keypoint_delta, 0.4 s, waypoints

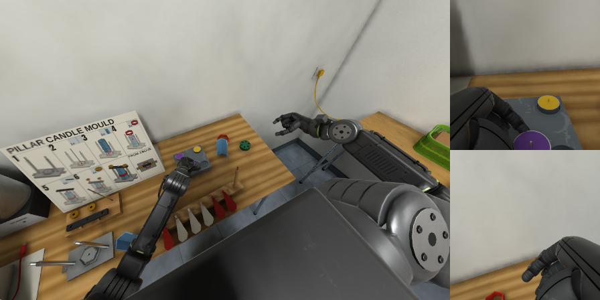R 194 401 399, -82 58 4, 5 0 100, 30, tips 13 10 105, 13 68 105, 5 37 62, -8 34 55, -18 33 50. L -134 584 349, 45 79 42, 68 0 -73, 21, tips 13 -16 104, 13 -62 105, 6 -38 55, -9 -36 49, -19 -35 44. Base. Head -27 54. Camera 654, 0 81 59, 100 0 0

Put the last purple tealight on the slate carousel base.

R500500500500500505500500496t500501500i500500500m500500500l500500500 L507501507489501510510501488t500493499i501507499m500500500r500500500l500500500 B500500500
